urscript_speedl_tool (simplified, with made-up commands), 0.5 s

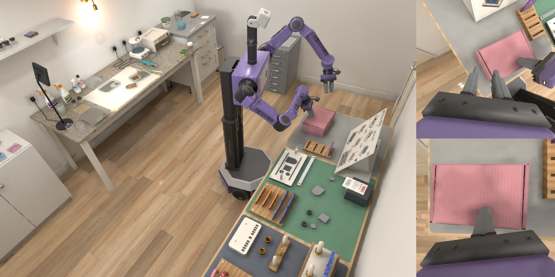R 590 1370 1552, 41 89 -19, -41 0 -91, 0. L 721 1258 1666, 6 88 -48, -96 -8 -27, 30. Base. Camera 1461, -8 70 71, 99 11 0

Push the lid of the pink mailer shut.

right: speedl(in_tool([-0.003, -0.001, 0.005, 0.00, 0.00, 0.00]), a=5)
right: rq_move(254)
left: speedl(in_tool([-0.052, -0.022, -0.051, 0.05, -0.02, 0.11]), a=5)
left: rq_move(173)
set_base([0.000, 0.000, 0.000])
